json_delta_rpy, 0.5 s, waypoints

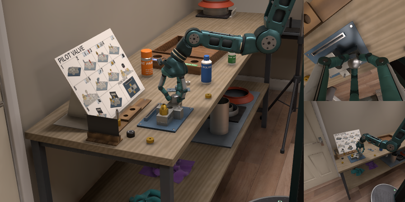R 473 -165 915, 1 0 -100, -97 25 -1, 29, tips 0 -23 152, 19 11 152, -20 11 152. Base. Camera 1138 1363 1636, -32 -86 -40, -93 36 -3

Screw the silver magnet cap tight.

{"arm": {"position": {"x": 0.1, "y": -0.2, "z": 1.1}, "rotation": {"roll": -0.1, "pitch": 0.4, "yaw": 9.7}, "grip": 0.22, "thumb": {"thumb_x": 0.0, "thumb_y": -2.3, "thumb_z": 0.1}, "index": {"index_x": 1.1, "index_y": 0.1, "index_z": 0.0}, "middle": {"middle_x": -0.8, "middle_y": 0.2, "middle_z": -0.3}}}
